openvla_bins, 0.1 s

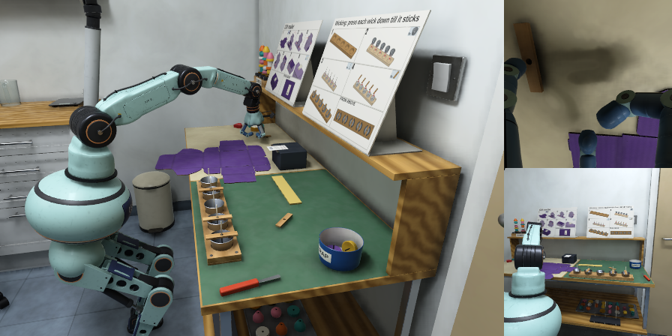R 20 -144 1650, 10 84 54, -44 52 -73, 64, tips 0 -82 147, 16 9 108, -17 9 109. Base. Camera 503, -1 -93 -38

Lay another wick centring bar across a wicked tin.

128 128 128 128 128 128 114 128 128 128 128 128 128 128 128 128 128 128 128
